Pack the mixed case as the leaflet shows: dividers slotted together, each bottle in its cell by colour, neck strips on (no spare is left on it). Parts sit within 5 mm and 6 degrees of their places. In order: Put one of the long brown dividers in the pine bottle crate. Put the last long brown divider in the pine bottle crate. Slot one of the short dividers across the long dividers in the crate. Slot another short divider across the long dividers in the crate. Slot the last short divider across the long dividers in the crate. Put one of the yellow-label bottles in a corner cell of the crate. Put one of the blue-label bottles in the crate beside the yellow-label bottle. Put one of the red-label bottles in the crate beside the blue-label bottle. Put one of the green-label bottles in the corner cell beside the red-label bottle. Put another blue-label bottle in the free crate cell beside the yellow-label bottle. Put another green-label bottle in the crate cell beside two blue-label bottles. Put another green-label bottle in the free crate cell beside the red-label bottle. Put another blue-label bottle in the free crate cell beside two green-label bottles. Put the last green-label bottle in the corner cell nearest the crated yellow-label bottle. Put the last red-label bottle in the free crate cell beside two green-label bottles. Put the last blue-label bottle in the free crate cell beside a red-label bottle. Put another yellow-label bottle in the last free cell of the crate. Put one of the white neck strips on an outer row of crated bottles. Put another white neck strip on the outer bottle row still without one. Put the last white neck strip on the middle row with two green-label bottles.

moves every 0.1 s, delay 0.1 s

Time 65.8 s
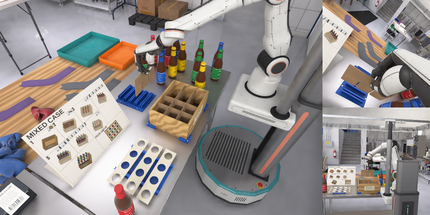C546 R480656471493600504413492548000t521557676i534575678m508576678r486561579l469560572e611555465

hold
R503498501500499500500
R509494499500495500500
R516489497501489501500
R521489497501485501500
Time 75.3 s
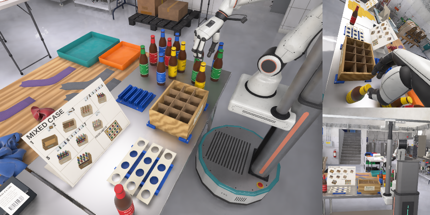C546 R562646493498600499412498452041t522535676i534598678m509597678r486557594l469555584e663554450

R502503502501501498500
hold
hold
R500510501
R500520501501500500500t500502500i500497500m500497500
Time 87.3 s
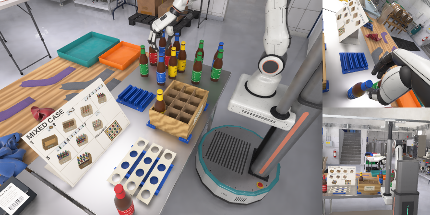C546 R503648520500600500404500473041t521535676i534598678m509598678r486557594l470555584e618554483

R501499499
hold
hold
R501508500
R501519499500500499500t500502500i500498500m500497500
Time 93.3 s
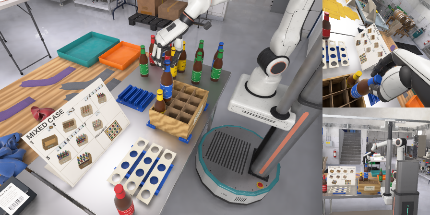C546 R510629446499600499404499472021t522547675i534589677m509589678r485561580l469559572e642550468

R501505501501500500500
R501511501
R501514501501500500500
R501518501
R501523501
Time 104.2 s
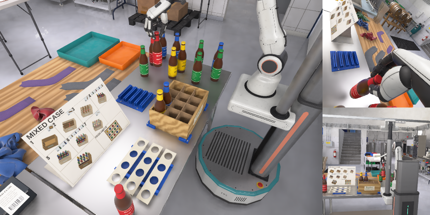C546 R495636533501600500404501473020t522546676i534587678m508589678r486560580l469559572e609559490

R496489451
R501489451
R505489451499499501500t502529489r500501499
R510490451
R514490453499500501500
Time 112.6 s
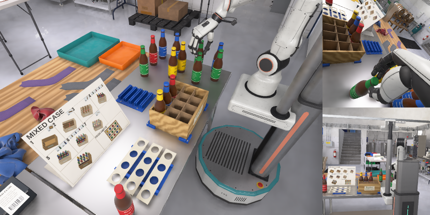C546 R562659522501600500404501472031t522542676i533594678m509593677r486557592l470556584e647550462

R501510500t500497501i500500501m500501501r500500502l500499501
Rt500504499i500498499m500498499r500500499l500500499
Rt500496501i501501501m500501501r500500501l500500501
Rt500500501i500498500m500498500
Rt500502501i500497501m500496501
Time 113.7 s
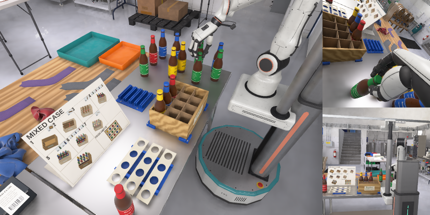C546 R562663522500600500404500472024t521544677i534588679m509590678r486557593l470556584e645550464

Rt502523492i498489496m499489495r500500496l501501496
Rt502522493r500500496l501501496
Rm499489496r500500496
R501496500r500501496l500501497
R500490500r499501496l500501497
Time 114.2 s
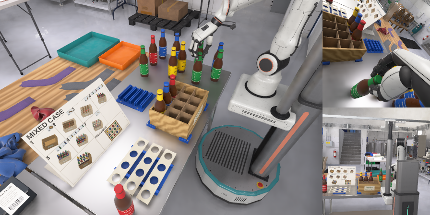C546 R562663522500600500404500472021t521546676i534588678m509588678r486557586l470557578e645550464

R500476500t503524492i498488496m500489495r499501496l500501497
R500464500t503527491i498486496m500487495r499501497l500501497
R500460500t503530489i498485495m500486494r500502497
R500465501t504531488i497484494m499485493l500501498
R500480501r500502498
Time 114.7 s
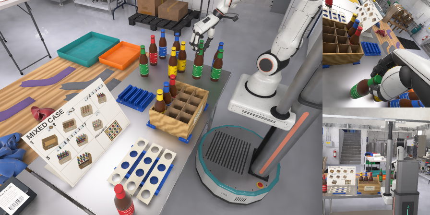C546 R562650522500600500404500472020t521546676i534587678m509588678r486559581l469559573e649550459

Rr499502499
R500498500
hold
hold
hold
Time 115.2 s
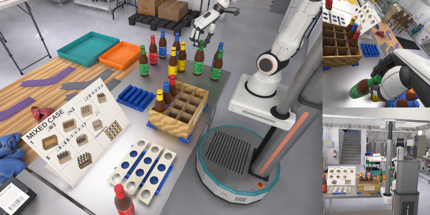C546 R562646522500600500404500472020t522547676i533588678m508588678r485561579l469559572e650550458

R494492491
R486486480
R478481470
R474479465
R472476463
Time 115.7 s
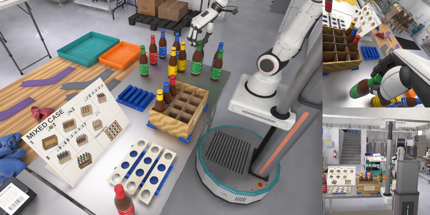C546 R556642514501600500404501472020t522547676i533588678m508588678r485561579l469559572e653551456

R473476463
R472476463499500502500
R472477463
R472478463
R472480463
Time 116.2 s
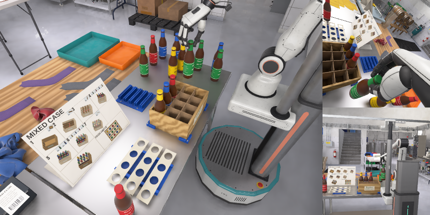C546 R540630494501600501404501472020t522547676i533588678m508588678r485561579l469559572e659552459

R474487464499500502500
R476495467
R484506478
R491513489
R497510496
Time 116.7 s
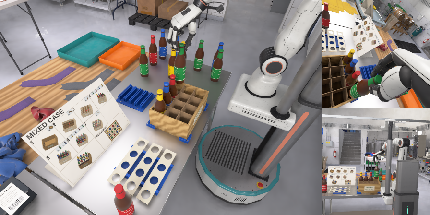C546 R527626476501600501404501472020t522547676i533588678m508588678r485561579l469559572e656551464

Rt502530489
R502498501
R502498501500500501500
R501498501
R501499501
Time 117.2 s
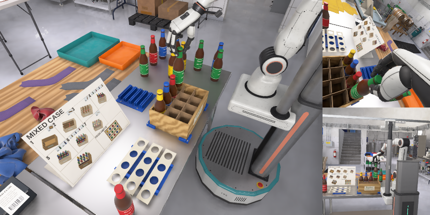C546 R526629475499600500404499472020t521547676i533588678m508588678r485561579l469559572e655551465

R501503501501500501500
R501508502
R501513501501500501500
R501516501
R501521500
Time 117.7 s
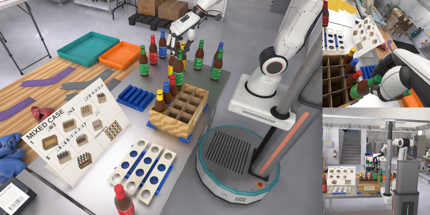C546 R526632475498600501404499472020t521547676i533588678m508588678r485561579l469559572e655551465

R501526501
R501533501
R501538501
R501536500
R501529501
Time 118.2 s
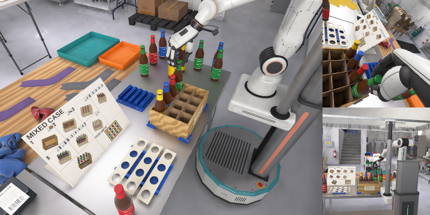C546 R526650475499600502404499472020t521547676i533588678m508588678r485561579l469559572e650550466

R501520501
R502512501
R502505500
hold
hold
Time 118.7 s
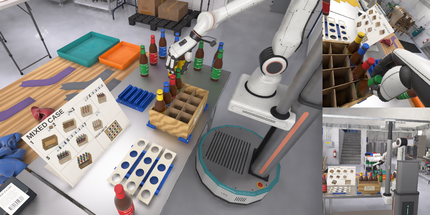C546 R526661476498600502404499472020t521547676i533588678m508588678r485561579l469559572e646550467

R501501500t501516495i499492497m500492497
Rt501500500i500499500m500499500
Rt500499500i500501500m500501500
Rt500499500i500502500m500501500
Rt500499500i500502500m500502500
Rt500498500i500503500m500503500
Rt500494500i500505500m500505500r500498505l501498504
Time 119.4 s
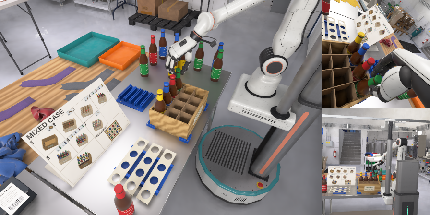C546 R526661476498600502404498472025t521544676i534590678m508590678r485561579l469559572e646550467

Ri500504500m501505500l500498504
Ri500502500m501503500r501496506l501497508
Rm501500500r500498507l500499505
R500492501t500497500i500503500m500502500r500499506l501500505
R500480501r500501505l501500502
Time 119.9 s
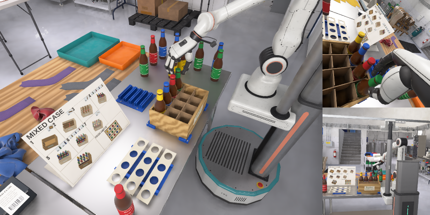C546 R526662475498600502404498472036t521539676i534595678m509596678r486557587l469556580e646550467

R502470501r500500503l501500502
R503467503r500500503l500500502
R510474510l500500502
R521484521
R530493530l501499501
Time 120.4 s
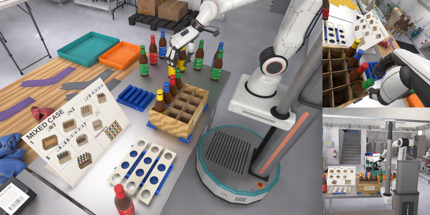C546 R528648477497600502404498472041t521536676i534598678m509598678r486557593l469556583e653550465

R534498536
R537501538500500498500
R537501538
R537502538500500498500
R537502538
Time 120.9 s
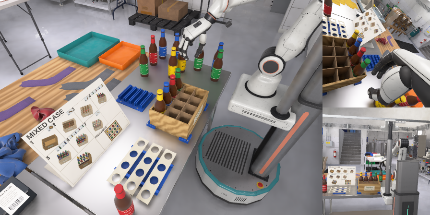C546 R544647493497600501404497472041t521536676i534598678m509598678r486557594l470556584e660552456

R538502539500500497500
R536502538
R537502538
R537502537
R537502538
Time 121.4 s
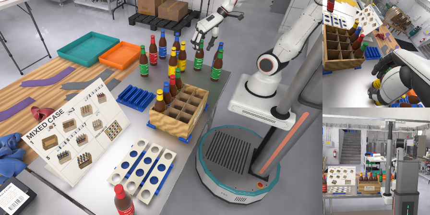C546 R566647516497600500404497472041t521536676i534598678m509598678r486557594l470556584e655552451

R537502539
R536502538500500497500
R537502538
R537503538
R537503538
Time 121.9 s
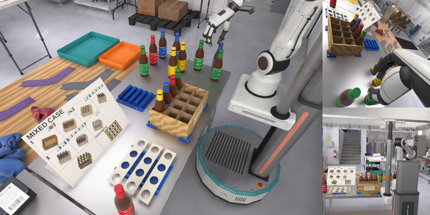C546 R586647536498600500404498473041t521536676i534598678m509598678r486557594l470556584e645550458

R532502533
R526501527
R517501517
R507501507500500498500
hold
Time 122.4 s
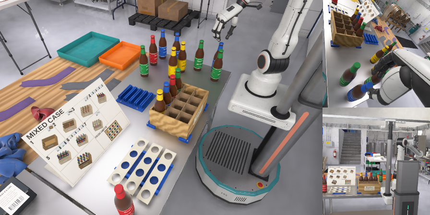C546 R601648552499600500404499473041t521536676i534598678m509598678r486557594l470556584e642550470

hold
hold
hold
hold
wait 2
R499509500
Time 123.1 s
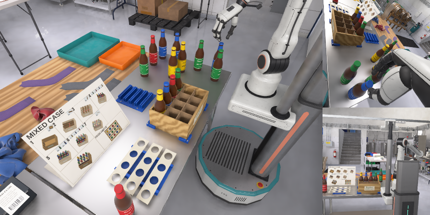C546 R601648552500600500404500472041t521536676i534598678m509598678r486557594l470556584e642550471

R499519500t501502500i500498500m500497500
R500524500i500499500m500498499
R500524500500499500500t501511498i499495499m500494498r500500497l500500498
R500522500t500502500i500497500m500498500r500500501l500500501
R500518500t500507499i500496500m500496500r500500499l500500499
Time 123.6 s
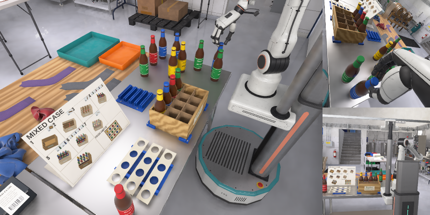C546 R601659552501600499404500472031t522542675i533594677m509594677r486557592l470556583e641550475

R500510499t499496501i501501501m500500501r500500502l500500501
Rt500502500i500499500m500498500r500500499
Rt500496501i500501500m500501500r500500501
Rt500500501i500497500m500498500
Rt500502500i500496500m500496500
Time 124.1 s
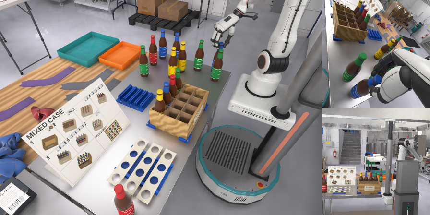C546 R601663552500600500404500472030t521541676i534593678m509592677r486557593l469556584e641550478

Rt500504500
Rt500505500i500495500m500496500
Rt500499500i500495500m500501500
Rt500505499i499498499m500497499r500500499
Rt502518494i498493497m500491496r500501496l501501497
Rt502524493i498491497m500489496r500500496l501501496
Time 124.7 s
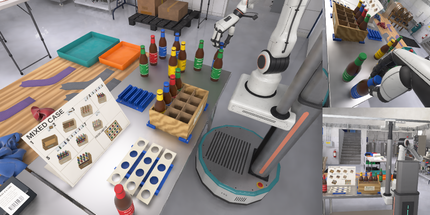C546 R601663552500600500404500472025t521542677i534588678m509590678r486557594l469556584e641550478

Ri499490497r500500496
Ri499489497m499489496r500500496l501501496
Rr500500496
R500496499r500501496l501501497
R500490500t502522493r500501496l500501497
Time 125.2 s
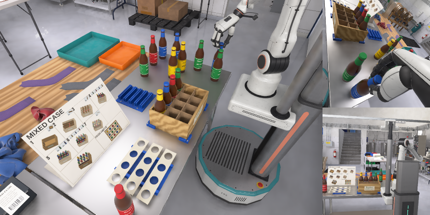C546 R601663552500600500404500472021t522545676i534587678m508588677r486557587l470557578e641550478

R500476500t502524492i498489496m500488495r500501496l500501497
R500464500t502527490i497487495m500486494r499501496l500501497
R500461499t503530489i497485495m500485493r499501497l500501497
R500466499r499502498
R500480500r500502498
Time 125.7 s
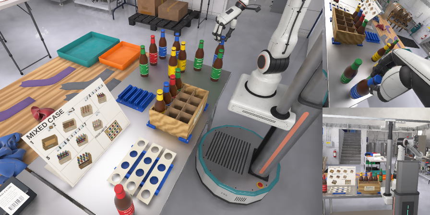C546 R601650552500600500404500472021t522546676i534587677m509588678r486559581l469559574e642550472

Rt502530489l500500499
hold
R500498500
R500495499
R498483499
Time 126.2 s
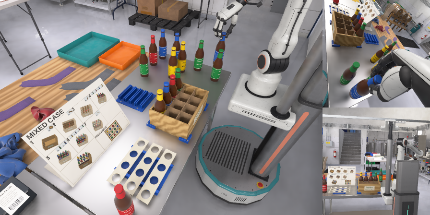C546 R601646552500600500404500472021t522546676i534587678m509588677r486560580l469559572e642550471

R495470498
R488458494
R481452490
R473453486
R468458483
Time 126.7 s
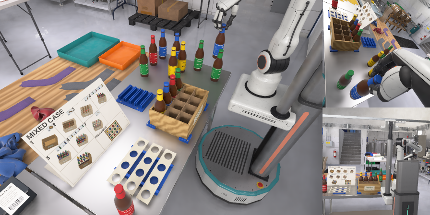C546 R596629550500600500404500472021t522546676i534587678m509588677r486560580l469559572e643550465

R463464480
R461468478
R460471475
R460474472
R460477470
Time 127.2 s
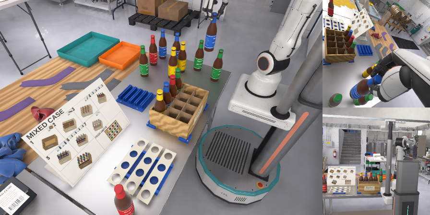C546 R576610539502600500404502472021t522546676i534587678m509588677r486560580l469559572e646550460

R460478468
R461481467499501502500
R462483465
R463484462
R464485460
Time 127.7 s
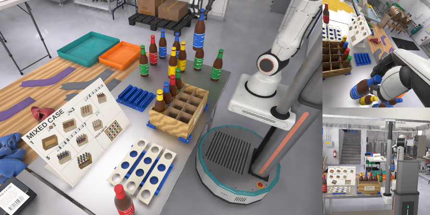C546 R554600521502600499404502473021t522546676i534587678m509588677r486560580l469559572e650550460

R466487460
R467488458
R470489455
R473490453
R475492451
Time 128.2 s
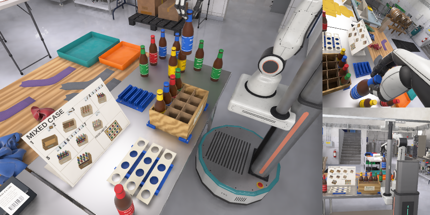C546 R537594501502600500404502473020t522546676i534587678m509588677r486560580l469559572e651550463

R477494452
R479496450
R482498449
R485502448499500502500
R486505448
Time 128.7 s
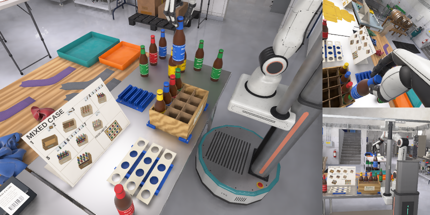C546 R523591473502600500404502473021t522546676i534587678m509588677r486560580l469559572e650550466

R488509449
R491513449
R494519451
R496525454t501530489r499501499
R497533459
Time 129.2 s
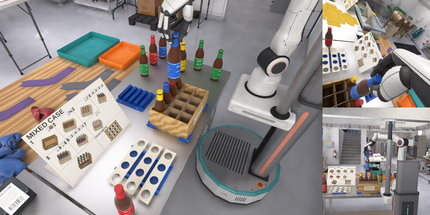C546 R516598442501600500404501473020t522546676i534587678m509588677r486560580l469559572e647550468

R498538466498500502500
R500544475
R501547483
R501542491
R501533497
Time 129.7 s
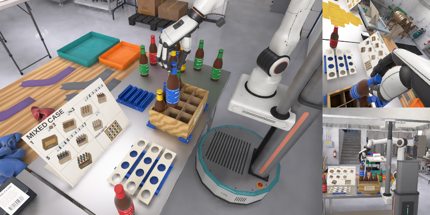C546 R515620424500600499404500473020t522546676i534587678m509588677r485561579l469559572e644550468

R501516501
R501504502
hold
hold
hold
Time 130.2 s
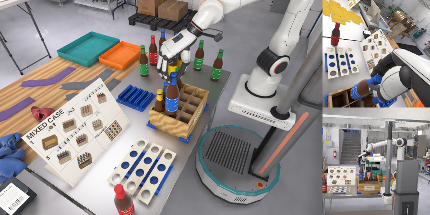C546 R515630423499600498404499473020t522546676i534587678m509588677r485561579l469559572e643550468

hold
hold
R501498502
hold
hold
hold
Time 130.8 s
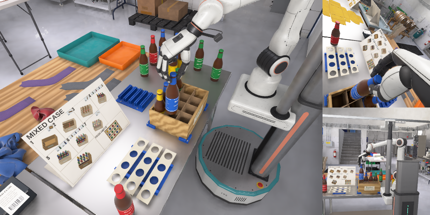C546 R515630423499600498404499473020t522546676i534587678m509588677r485561579l469559572e643550468

R503502500500499500500
R505508500
R504512500
R502515500
R501521501
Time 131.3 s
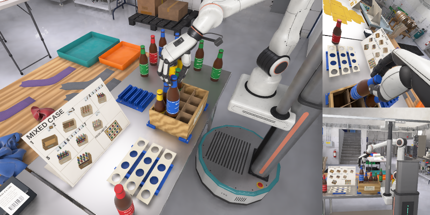C546 R516634423499600498404499472020t522546676i534587678m509588677r485561579l469559572e643550468

R501528501
R501534501
R501536501
R502533501
R502525501
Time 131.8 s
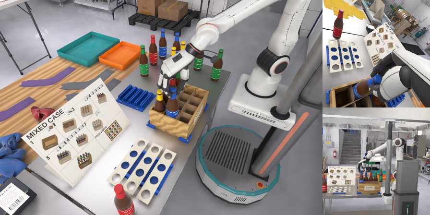C546 R516653423500600499404500472020t522546676i534587678m509588677r485561579l469559572e638550467

R501517501t500529489
R501511501
R501505501
hold
hold
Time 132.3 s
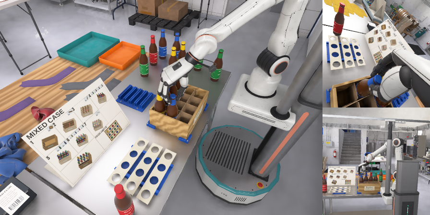C546 R516661423499600498404499472020t522546676i534587678m509588677r485561579l469559572e634550465

R501500501t500522492i498489496m499488495
Rt500508498i499496499m500496499
Rt500499500i500501500m500501500
Rt500499500i500502500
Rt500499500i500502500m500502500
Rt500499500i500502500m500502500
Rt500496500i500505500m500505500r500499502l500499502
R501499501t500495500m500504500
Rr500497509l501497507
Rr500498506l501499504
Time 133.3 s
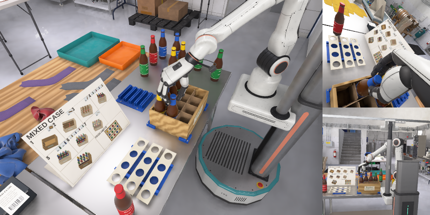C546 R516661423499600498404499472033t522540676i534593678m509594678r485560581l468559573e634550465

R501497501t500497500i500503500m500503500l501498508
R501486501r501498505l501499506
R501474501
R502468503r500499504
R506470507500499500500r500501502l501500501
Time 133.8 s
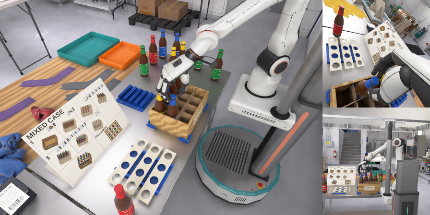C546 R516655423499600498404499472040t521536676i534597678m509597678r486556591l469556583e637550466

R514478518501497500500r500501502
R523489531501495499500r500501502
R529496539500493499500
R532499542500493499500
R533501543500493499500
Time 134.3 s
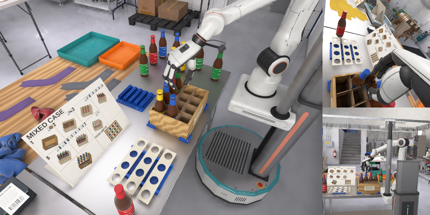C546 R523646433499600499406499467040t521536676i534597678m509597678r486557593l470556584e651550469

R531501543501493499500
R531501543501493499500
R532501543501493498500
R532501544501493498500
R531502544501493498500
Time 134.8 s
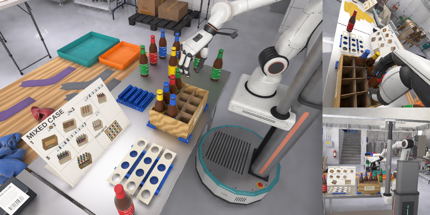C546 R543646458498600499412497453040t521536676i534597678m509597678r486557594l470556584e668553464

R532502544501493498500
R532502544501493497500
R532502543502493497500
R531502543502493497500
R532502544501493497500
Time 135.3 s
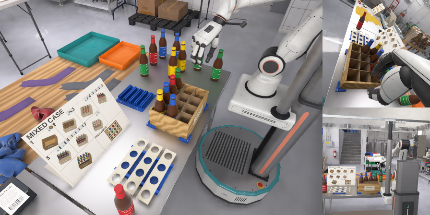C546 R560647481497600499419497442040t521536676i534597678m509597678r486557594l470556584e667555451

R532502544501492497500
R532502544501492496500
R532502544501493496500
R532502544501493497500
R532502544501493497500
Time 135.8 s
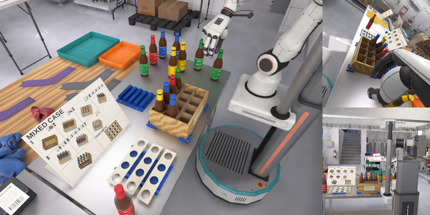C546 R575647502497600499427498432040t521536676i534597678m509597678r486557594l470556584e654552451

R532502543501493496500
R531502542501493497500
R526502535501494497500
R519502527501495497500
R510502515
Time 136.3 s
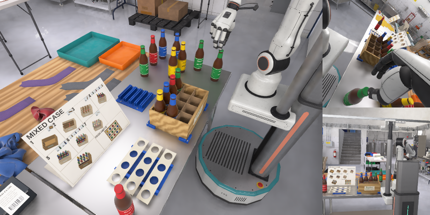C546 R592647525498600500436499423040t521536676i534597678m509597678r486557594l470556584e643550465

R504501504
hold
hold
hold
hold
